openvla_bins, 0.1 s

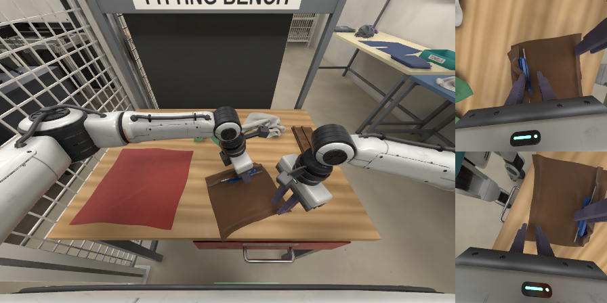R 157 166 465, -13 69 71, -34 -71 62, 24. L 59 85 547, 24 57 78, 34 71 -62, 34. Base. Head 0 49. Camera 1368, 0 -66 -75

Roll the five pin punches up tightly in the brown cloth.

128 128 128 128 128 128 48 128 128 128 128 128 128 67 128 128 128 128 128
